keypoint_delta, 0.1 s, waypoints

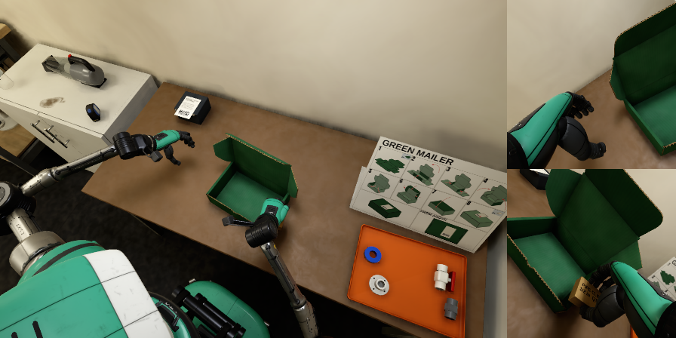R -8 894 307, 5 100 2, 28 -3 96, 44, tips 15 18 124, 21 77 125, 4 77 125, -12 73 122, -28 73 109. L -304 831 530, 24 97 -1, -53 12 -84, 63, tips 15 -8 124, 21 -86 125, 4 -86 125, -13 -86 122, -27 -88 109. Base. Camera 1027, -6 87 48, 100 7 0

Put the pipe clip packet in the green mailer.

R445516572527503553546483511t501540486i500477494m501487497r500493498l500500500 L499499499498502498503500505t500500500i500500500m500500500r500500500l500501500 B500500499
